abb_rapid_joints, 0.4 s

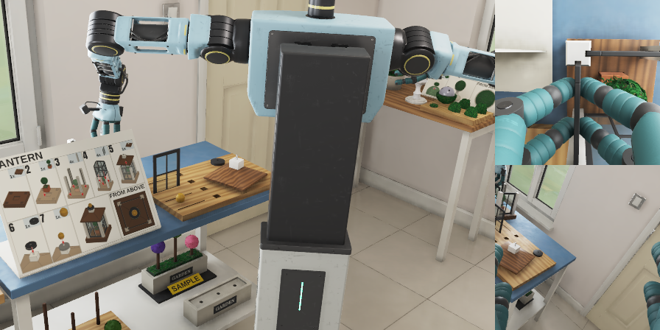R joints 27 79 -36 85 -14 70 147, 490 -313 447, 30 95 -13, 88 -22 43, 112, tips 19 -66 131, 19 66 131, -19 66 131, -19 -66 131. L joints 47 94 -82 89 -95 64 44, 296 593 190, -16 13 -98, 70 71 -2, 0, tips 19 7 130, 19 -7 131, -19 -7 130, -19 7 131. Torso joints 840. Base. Camera -1341 139 879, 91 1 -41, 3 -100 5
T_ROB_R: MoveAbsJ [27.2,78.8,-36.0,84.9,-13.6,70.1,147.2], vmax, fine, tool0;
T_ROB_R: g_MoveTo 111.7;
T_ROB_R: Set_thumb [18.6,-65.8,131.2];
T_ROB_R: Set_index [18.6,65.7,131.2];
T_ROB_R: Set_middle [-18.6,65.7,131.2];
T_ROB_R: Set_ring [-18.6,-65.7,131.2];
T_ROB_L: MoveAbsJ [47.4,93.8,-81.6,89.0,-95.3,64.5,43.9], vmax, fine, tool0;
T_ROB_L: g_MoveTo 0.0;
T_ROB_L: Set_thumb [18.9,7.0,130.3];
T_ROB_L: Set_index [18.6,-7.2,130.6];
T_ROB_L: Set_middle [-18.6,-7.4,130.4];
T_ROB_L: Set_ring [-18.6,6.7,130.7];
Set_torso [840.3];
Set_base [0.0,0.0,0.0];

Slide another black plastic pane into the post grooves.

T_ROB_L: MoveAbsJ [45.7,91.1,-82.9,86.3,-95.7,61.2,44.3], vmax, fine, tool0;
T_ROB_L: Set_thumb [18.9,-6.2,124.1];
T_ROB_L: Set_index [18.6,14.5,117.8];
T_ROB_L: Set_middle [-18.6,14.9,117.4];
T_ROB_L: Set_ring [-18.6,-15.2,117.5];
Set_base [0.0,-0.1,0.0];
